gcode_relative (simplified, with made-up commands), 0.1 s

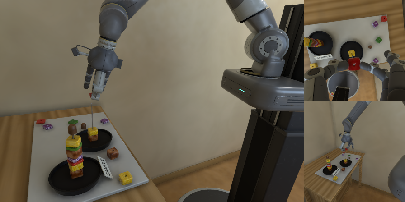R 669 -5 207, 25 -1 -97, 16 -99 5, 28, tips 0 -27 157, 30 94 176, 0 25 160, -30 97 176. Base. Camera 548 671 443, -13 -93 -35, -99 11 7

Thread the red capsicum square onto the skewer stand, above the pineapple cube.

G91 G1 X-0.6 Y0.4 Z-0.7 A0.0 B0.0 C0.0 S13.8
